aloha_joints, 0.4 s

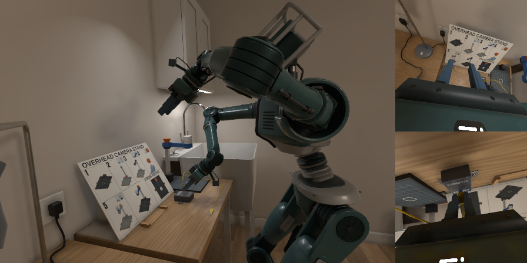R joints 89 18 -128 110 -149 78 -52, 477 -97 803, 69 -15 -71, 20 98 0, 14. L joints 112 50 -82 123 -108 83 65, 484 153 1169, 74 -12 -67, -15 -99 0, 36. Torso joints 374. Base. Camera 297 817 1169, 12 -99 -11, -99 -12 -5
[1.962, 0.881, -1.431, 2.144, -1.879, 1.440, 1.141, 0.33, 1.547, 0.308, -2.241, 1.922, -2.607, 1.356, -0.901, 0.12, 0.374, 0.000, 0.000, 0.000]

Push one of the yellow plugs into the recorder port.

[1.960, 0.879, -1.432, 2.141, -1.880, 1.439, 1.140, 0.33, 1.516, 0.296, -2.253, 1.887, -2.630, 1.350, -0.886, 0.00, 0.374, 0.000, 0.000, 0.000]
